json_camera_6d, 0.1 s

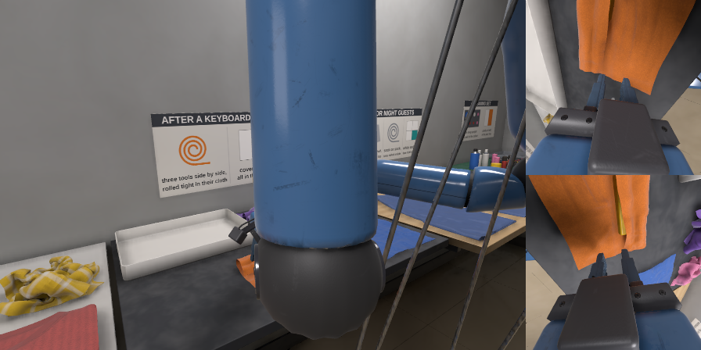R 167 178 754, -18 83 53, -48 -54 69, 30. L -5 204 653, -17 83 53, 48 54 -69, 30. Base. Camera 388, -4 -98 -20
{"right": {"position": [0.167, 0.178, 0.754], "rotation": [-0.859, 0.134, -0.494, -0.481, -0.542, 0.689], "gripper": 0.030}, "left": {"position": [-0.005, 0.204, 0.653], "rotation": [0.858, -0.136, 0.495, 0.483, 0.540, -0.690], "gripper": 0.030}, "base": [0.000, 0.000, 0.000]}

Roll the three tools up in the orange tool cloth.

{"right": {"position": [0.165, 0.175, 0.750], "rotation": [-0.859, 0.135, -0.495, -0.503, -0.413, 0.759], "gripper": 0.030}, "left": {"position": [-0.003, 0.200, 0.651], "rotation": [0.859, -0.127, 0.496, 0.501, 0.411, -0.762], "gripper": 0.030}, "base": [0.000, 0.000, 0.000]}
